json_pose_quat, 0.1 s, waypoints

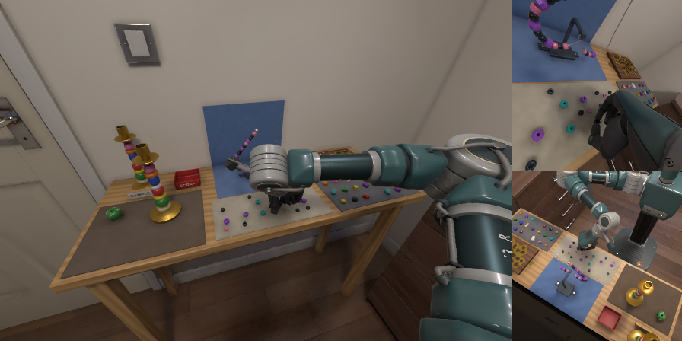R 477 -209 21, -1 -1 -100, 66 -75 0, 1, tips 18 35 106, 18 58 107, 6 43 70, -10 40 62, -21 40 56. Base. Head -18 33. Camera 138 -30 401, 79 -25 -55, -30 -95 0
{"arm": {"position": [0.477, -0.209, 0.021], "rotation": [0.004, 0.936, 0.352, -0.009], "gripper": 0.001, "thumb": [0.018, 0.035, 0.106], "index": [0.018, 0.058, 0.107], "middle": [0.006, 0.043, 0.070], "ring": [-0.010, 0.040, 0.062], "little": [-0.021, 0.040, 0.056]}, "base": [0.000, 0.000, 0.000], "head": [-0.308, 0.583]}

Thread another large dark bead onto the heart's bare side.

{"arm": {"position": [0.487, -0.212, 0.061], "rotation": [0.015, 0.909, 0.416, -0.023], "gripper": 0.000, "thumb": [0.018, 0.037, 0.104], "index": [0.019, 0.055, 0.106], "middle": [0.006, 0.043, 0.067], "ring": [-0.010, 0.040, 0.059], "little": [-0.021, 0.040, 0.055]}, "base": [-0.001, 0.000, 0.000]}
